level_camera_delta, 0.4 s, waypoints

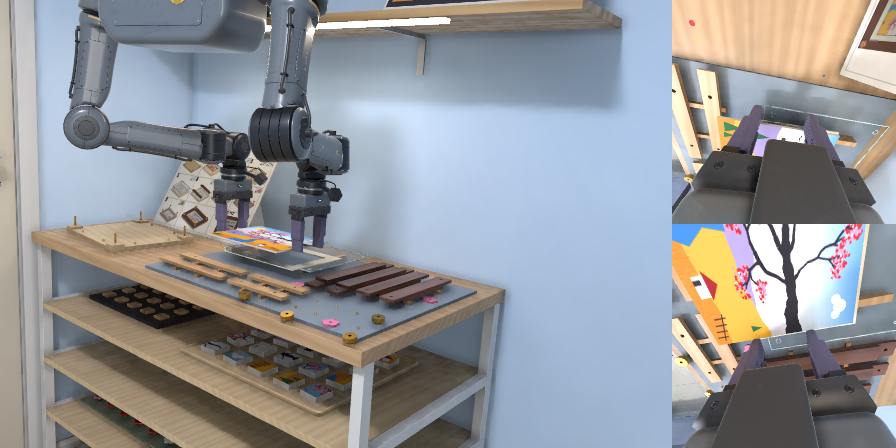R -47 318 1424, 0 100 0, 63 0 77, 62. L -253 317 1594, 1 100 -1, 63 0 77, 62. Base. Camera 402, 1 18 98, 100 -6 0

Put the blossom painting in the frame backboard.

R492500505501500502500 L502499496499500499499 B480563501
